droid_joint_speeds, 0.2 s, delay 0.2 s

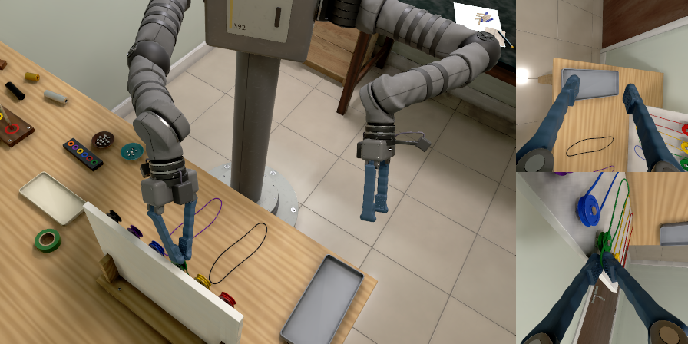R joints 83 -2 -42 40 69 -90 -3, 829 -11 310, 56 25 -79, -75 56 -35, 0. L joints 101 67 -97 117 -149 88 -85, 607 371 270, 65 17 -74, 72 -46 52, 70. Camera 1189 149 1093, -60 -5 -80, -18 98 8

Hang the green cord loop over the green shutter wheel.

[-0.09, 0.10, 0.04, 0.16, 0.07, -0.07, 0.02, 1.00, 0.00, 0.00, 0.00, 0.00, 0.00, 0.00, 0.00, 0.44]
